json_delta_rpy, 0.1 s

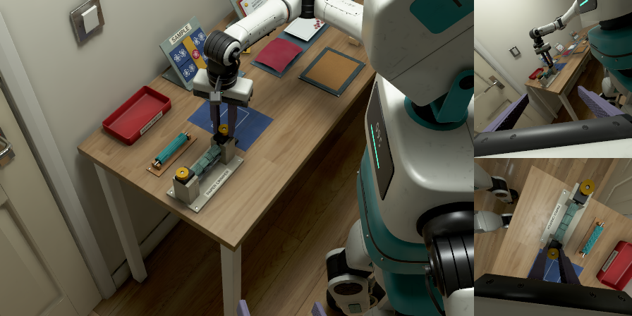R 432 -265 935, 0 0 -100, 96 -29 0, 27. L 317 251 1059, 23 -90 -37, -95 -12 -30, 128. Base. Camera 384 616 1956, 1 -61 -79, -100 -2 0

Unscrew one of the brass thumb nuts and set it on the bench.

{"right": {"position": {"x": 0.4, "y": -0.3, "z": 0.2}, "rotation": {"roll": 0.0, "pitch": 0.1, "yaw": 12.8}, "grip": 0.07}}
